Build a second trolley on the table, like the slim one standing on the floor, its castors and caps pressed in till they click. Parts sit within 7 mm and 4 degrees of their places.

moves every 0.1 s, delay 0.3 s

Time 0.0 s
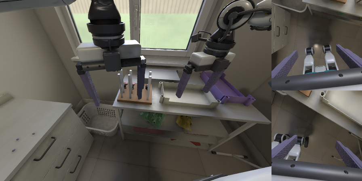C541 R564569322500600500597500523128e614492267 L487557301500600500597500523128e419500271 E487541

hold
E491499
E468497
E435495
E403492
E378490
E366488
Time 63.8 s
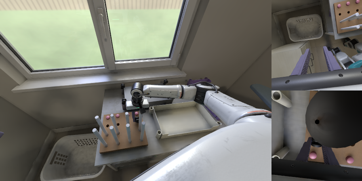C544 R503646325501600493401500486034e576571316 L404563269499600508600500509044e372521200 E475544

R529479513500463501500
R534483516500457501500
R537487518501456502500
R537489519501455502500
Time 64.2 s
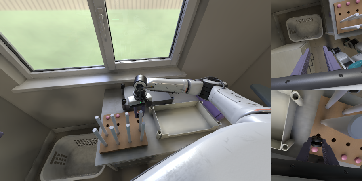C544 R508634327501600495406499465034e581565317 L404563269499600508600500509044e372521200 E475544

R539491522501455501500
R540492525501455500500
R542494527501455500500
R542496528501455501500
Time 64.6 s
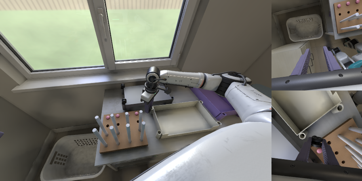C544 R523627335501600496447497415034e594557314 L404563269499600508600500509044e372521200 E475544

R542499528501455501500
R541500528502455500500
R540500527502455500500
R538500526502455500500
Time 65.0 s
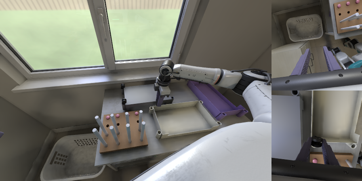C544 R542625346501600499512499401034e605551308 L404563269499600508600500509044e372521200 E475544

R536499524502455499500
R533499522503455499500
R531499521503455499500
R530500519503456498500
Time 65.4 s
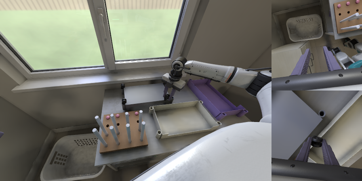C544 R560625358500600502572501431034e611548303 L404563269499600508600500509044e372521200 E475544

R524505515503464498500
R517510511502474499500
R509507506501485499500
hold
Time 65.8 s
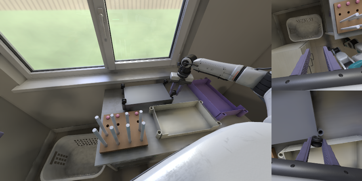C544 R574624367499600505600501491034e614547301 L404563269499600508600500509044e372521200 E475544

R500500500
hold
R500501499
R500504499
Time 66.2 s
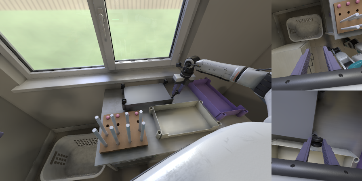C544 R578627370499600507599500516034e614547300 L404563269499600508600500509044e372521200 E475544

R500508499
R500511500
R500512500e499499501
R500512500
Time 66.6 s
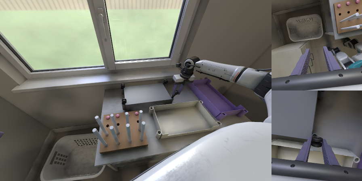C544 R578628370499600507599500516034e614547300 L404563269499600508600500509044e372521200 E475544

R500512500
R500513500
R500513500
R500516500
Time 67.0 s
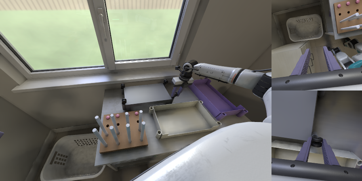C544 R579633370499600507599500516034e613548301 L404563269499600508600500509044e372521200 E475544

R500520500500500500500
R500521500
hold
hold
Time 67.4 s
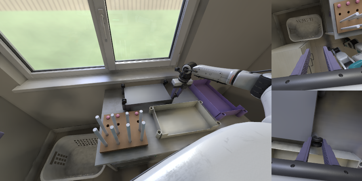C544 R579635371499600508599500516034e613549302 L404564269499600509600500509044e372521202 E475544

R501511500
R501503500498500500520
R500501500
hold
